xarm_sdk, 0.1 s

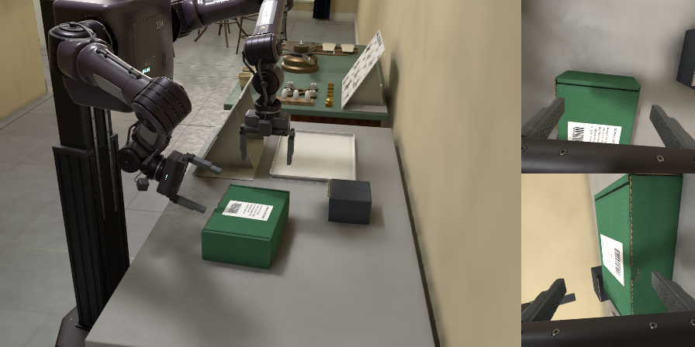R 346 -111 904, 92 18 -34, -34 -6 -94, 110. L 446 29 956, 0 1 -100, 98 18 0, 110. Base. Camera 911 -1202 1546, -33 84 -44, 93 37 2
right.set_servo_cartesian([346.3, -111.4, 904.4, -110.0, 0.1, -79.0])
right.set_gripper_position(850)
left.set_servo_cartesian([446.4, 28.5, 956.3, 179.8, -0.3, 100.4])
left.set_gripper_position(847)
base.move(0.0, 0.0, 0.0)

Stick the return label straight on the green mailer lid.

right.set_servo_cartesian([346.1, -111.2, 926.8, -109.9, 0.1, -79.0])
left.set_servo_cartesian([446.6, 27.8, 978.6, 179.8, -0.3, 100.4])
left.set_gripper_position(844)
